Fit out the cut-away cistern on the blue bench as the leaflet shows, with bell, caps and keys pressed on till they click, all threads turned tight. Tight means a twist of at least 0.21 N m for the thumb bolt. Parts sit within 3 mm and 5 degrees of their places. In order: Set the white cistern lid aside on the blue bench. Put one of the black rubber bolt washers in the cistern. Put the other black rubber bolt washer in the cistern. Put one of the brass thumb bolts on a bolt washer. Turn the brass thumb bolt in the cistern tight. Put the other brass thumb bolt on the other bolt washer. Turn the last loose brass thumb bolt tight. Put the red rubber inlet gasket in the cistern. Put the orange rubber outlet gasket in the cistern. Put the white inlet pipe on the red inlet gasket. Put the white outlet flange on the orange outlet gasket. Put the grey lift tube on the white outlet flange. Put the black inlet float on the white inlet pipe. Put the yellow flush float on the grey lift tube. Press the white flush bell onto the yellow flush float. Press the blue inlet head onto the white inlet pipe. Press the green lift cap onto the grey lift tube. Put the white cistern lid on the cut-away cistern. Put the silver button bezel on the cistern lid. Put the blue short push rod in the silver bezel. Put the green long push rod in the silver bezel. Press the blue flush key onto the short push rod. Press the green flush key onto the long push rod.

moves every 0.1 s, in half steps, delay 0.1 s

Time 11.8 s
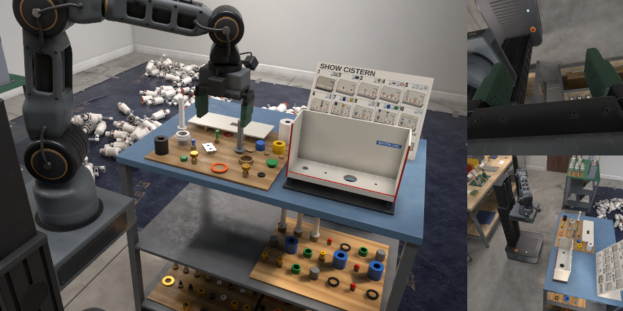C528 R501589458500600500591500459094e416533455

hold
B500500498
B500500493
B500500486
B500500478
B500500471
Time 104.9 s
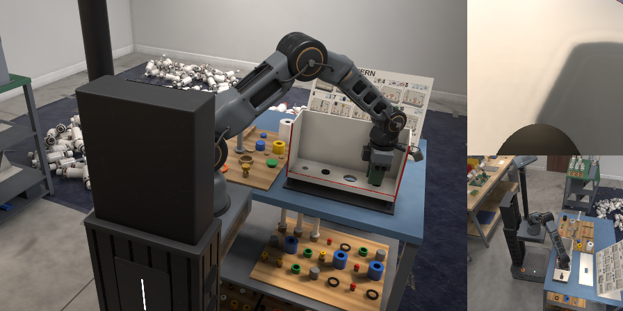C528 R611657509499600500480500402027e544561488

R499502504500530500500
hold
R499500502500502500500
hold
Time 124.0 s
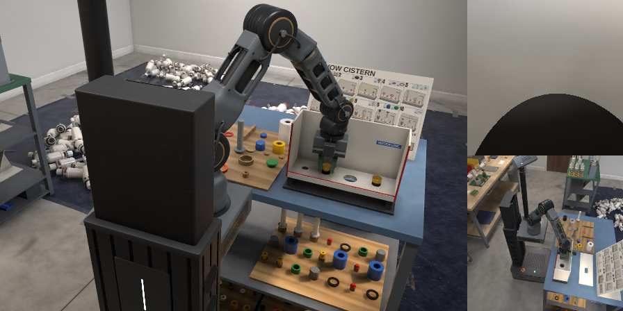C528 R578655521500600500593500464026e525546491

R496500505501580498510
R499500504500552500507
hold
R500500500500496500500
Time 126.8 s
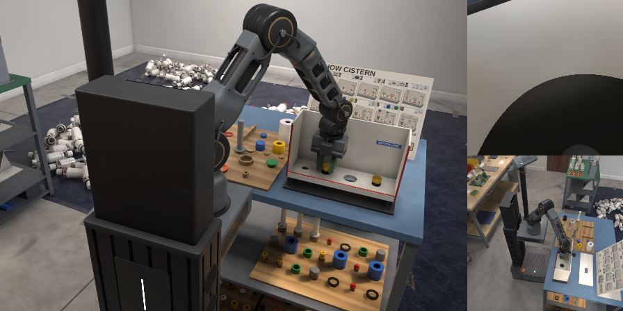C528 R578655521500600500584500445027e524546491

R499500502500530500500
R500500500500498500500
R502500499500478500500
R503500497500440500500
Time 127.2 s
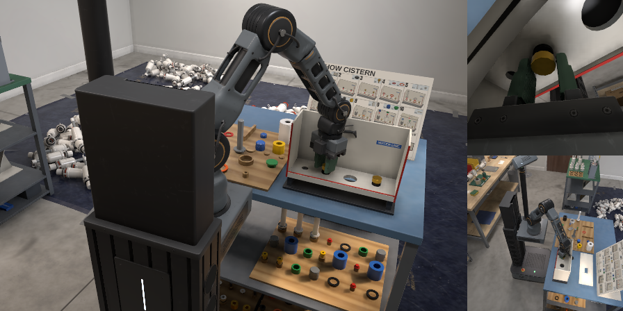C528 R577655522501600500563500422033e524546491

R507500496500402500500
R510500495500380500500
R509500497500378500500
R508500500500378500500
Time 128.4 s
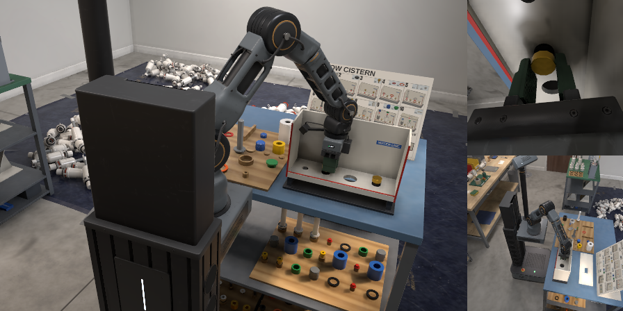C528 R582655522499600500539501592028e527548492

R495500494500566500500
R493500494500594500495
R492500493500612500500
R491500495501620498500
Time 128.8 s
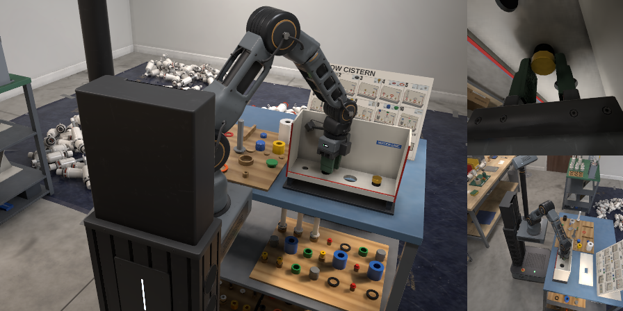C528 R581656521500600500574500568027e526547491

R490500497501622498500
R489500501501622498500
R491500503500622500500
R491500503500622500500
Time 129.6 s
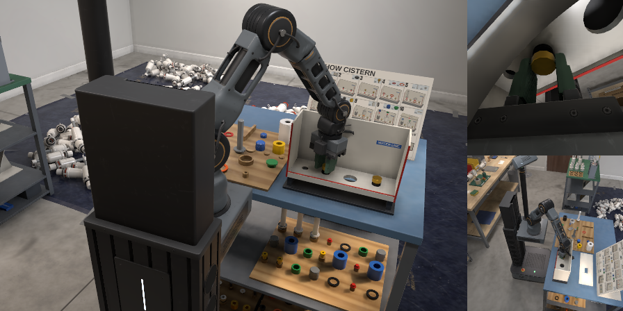C528 R577656522501600500564500423027e524546491

hold
R502498499500502500510
R502498499500502500506
R503498497500494500500
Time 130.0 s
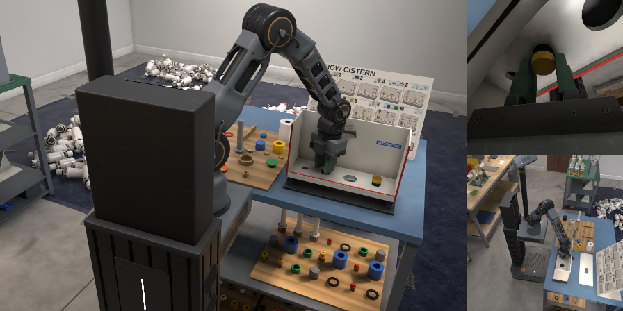C528 R577656522500600500562500421027e524546491

R503498497500478500500
R506498495500440500500
R507500496500402500500
R509500497500382500500
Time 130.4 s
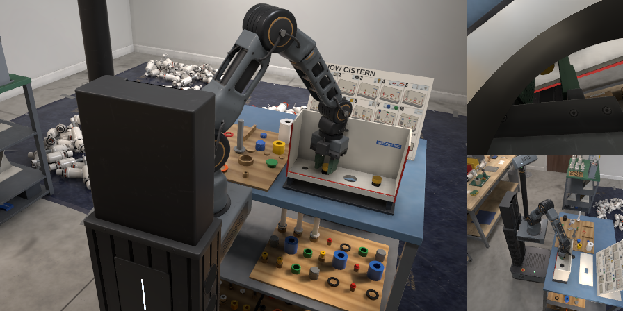C528 R578655521501600500582500443033e524546491

R509500497500378500500
R509500498500378500500
R510500503500378500500
R509500505499378502500
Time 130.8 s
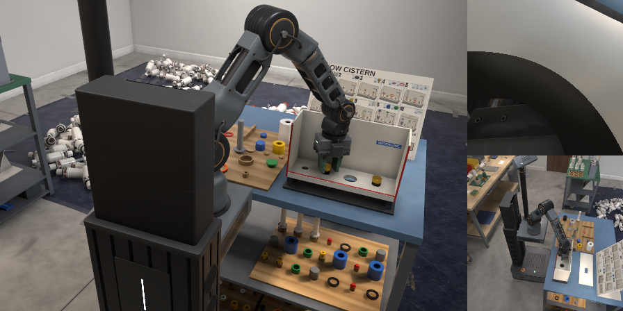C528 R580655520500600501597500526033e525547491

R507500506499380502490
R505500506500398500500
R503500505500420500500
R503500503500458500500
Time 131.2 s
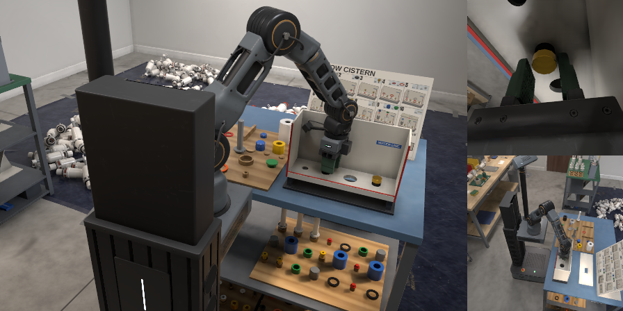C528 R581655522499600500550500587031e527548492

R499500498500494500500
R497500495500536500500
R495500494500566500500
R493500494500596500500
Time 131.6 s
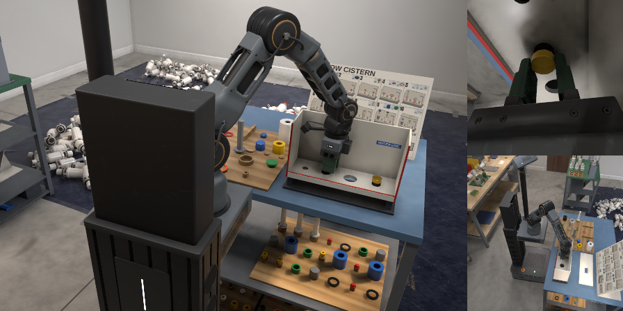C528 R581655522500600500554500584027e527548492

R492500493500612500500
R491500495500620500500
R490500497500624500500
R490500499500622500500
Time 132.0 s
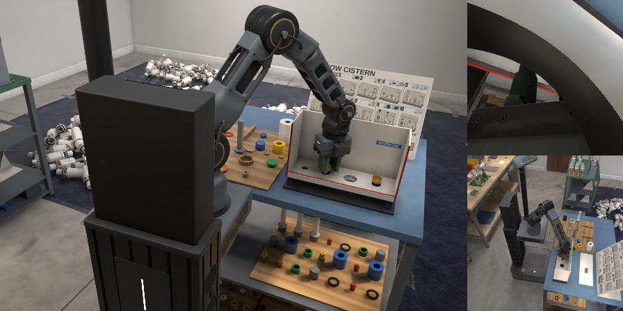C528 R580655520500600501598500520027e526547491

R491500502500622500500
R493500504500624500500
R494500505500616500510
R499500504500576500507
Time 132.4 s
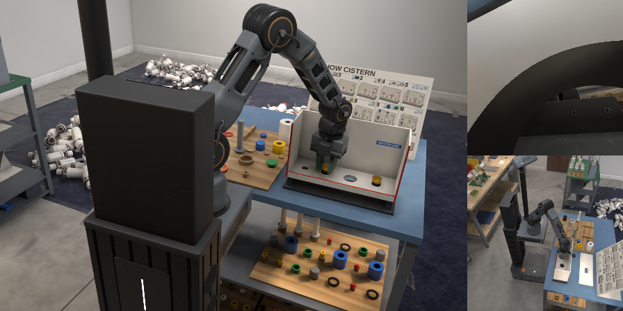C528 R577655521500600500578500438027e524546491

R502500501500530500500
R502500499501498498500
R503500497500478500500
R503500497500440500500
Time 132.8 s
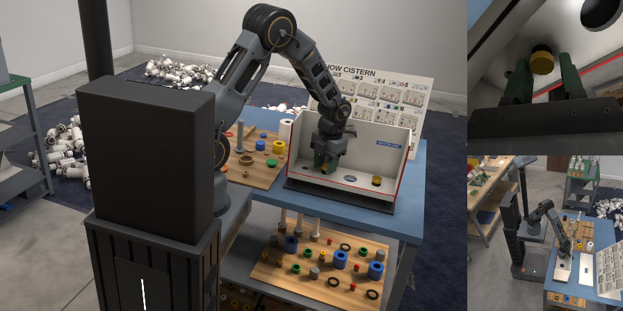C528 R577655521501600500564500423035e524546491

R507500496500402500500
R509500497500382500500
R509500497500378500500
R510500501500378500500
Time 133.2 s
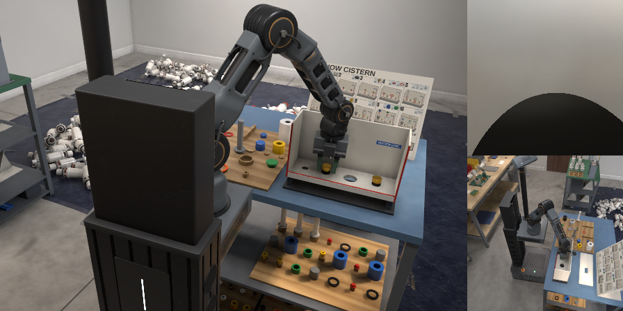C528 R579655520500600501598500482034e525546491

R510500503500376500500
R509500505500378500500
R507500504500382500490
R507500506500396500500
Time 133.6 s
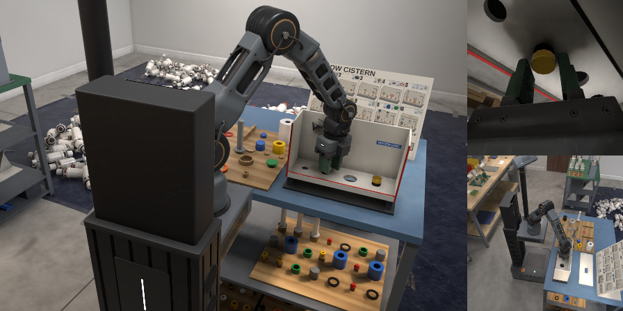C528 R581655521500600501577500564034e526547491

R505500506500418500500
R501500502500456500500
R500500500500496500500
R497500497500536500500
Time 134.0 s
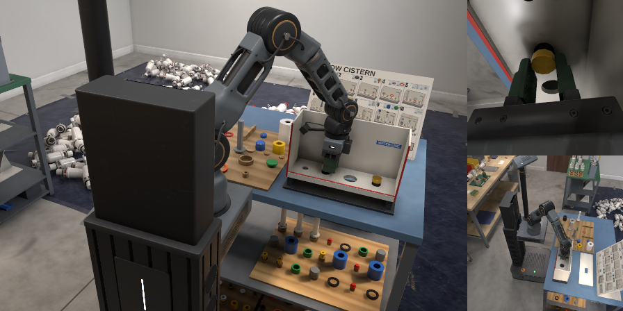C528 R582656522500600501539499592027e527548492

R495500494500566500500
R493500494500594500496
R492500493500614500500
R491500495500620500500
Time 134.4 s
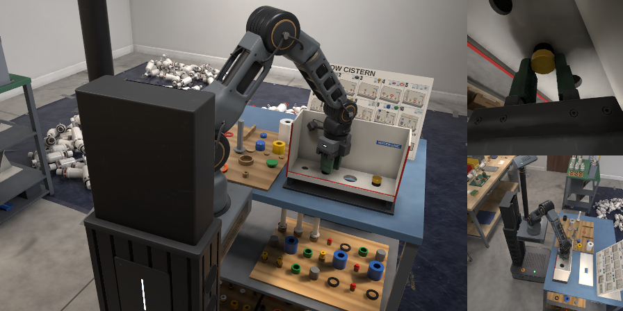C528 R581656521500600501580499559027e526547491

R490500497500622500500
R489500501500622500500
R491500502500624500500
R493500504500624500500
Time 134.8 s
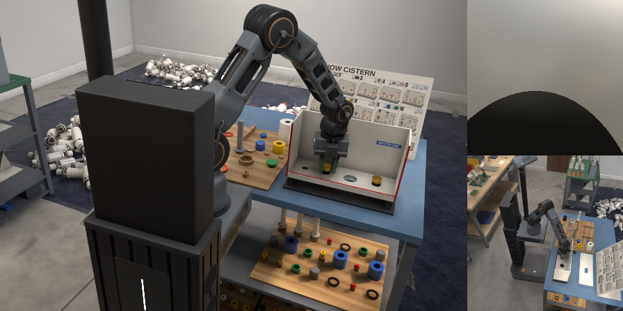C528 R579656520501600501597500477027e525546491

R494500507500616500500
R499500504500574500500
hold
hold
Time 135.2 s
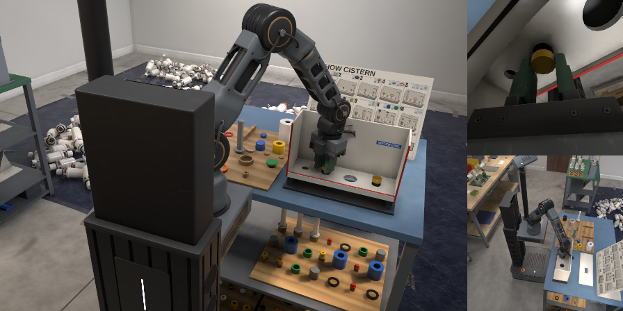C528 R577656521500600500562500422027e524546491

hold
R500500500500500500500
hold
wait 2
R502500499500502500510
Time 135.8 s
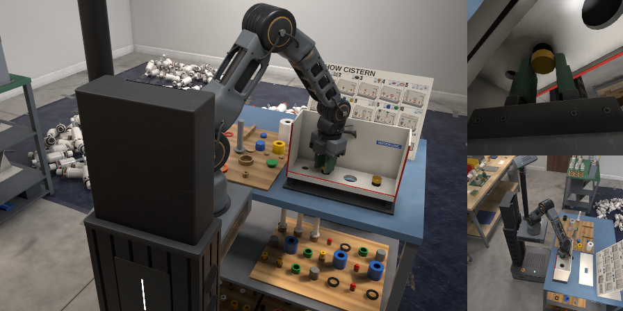C528 R577656521501600500562500421027e524546491

R504500499500502500507
R505500497502494501500
R505500497502478499500
R507500496500440500500
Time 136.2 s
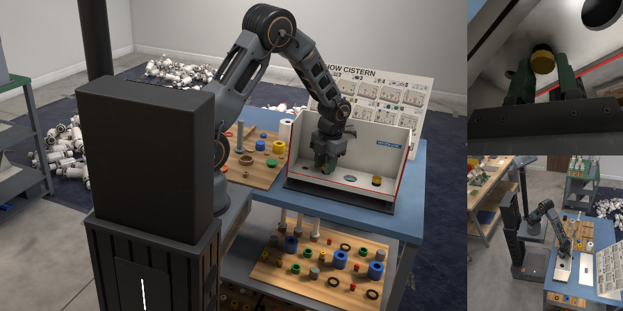C528 R577656521500600501564500423034e524546491

R506500495498402499500
R509500497500382500500
R509500497500378500500
R510500501500378500500
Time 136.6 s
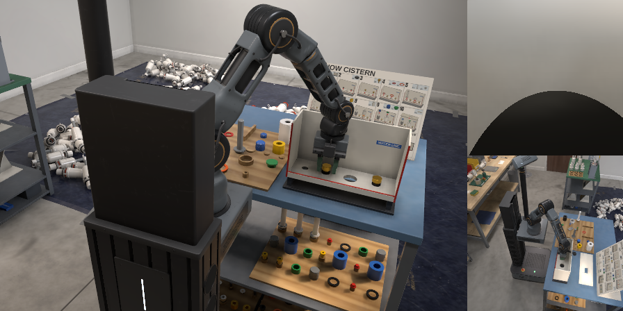C528 R579656520500600501598500482034e525546491

R510500503500378500500
R509500505500376500500
R507500504500380500490
R507500506500396500500
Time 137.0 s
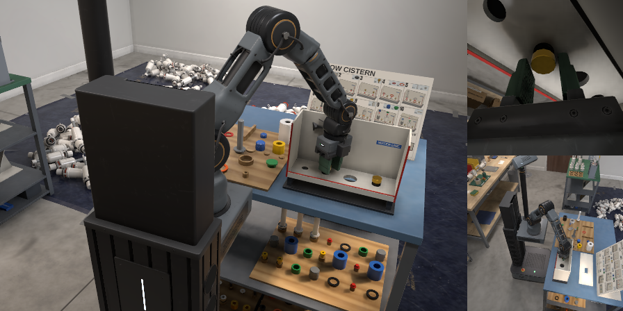C528 R581656521500600501577500564034e526547491

R505500506500418500500
R501500502500458500500
R500500500500496500500
R495500496500536500500
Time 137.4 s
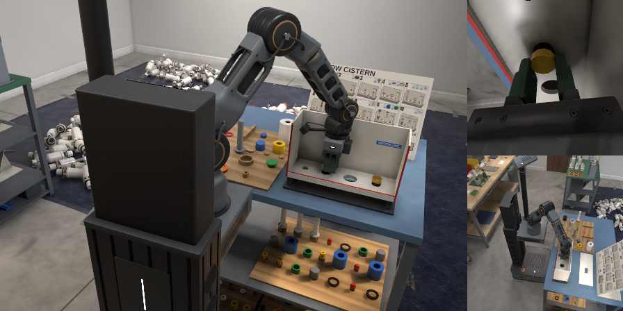C528 R582656522500600501539500592027e527548492

R493500494500566500500
R492500493500594500496
R490500493500614500500
R489500495500624500500
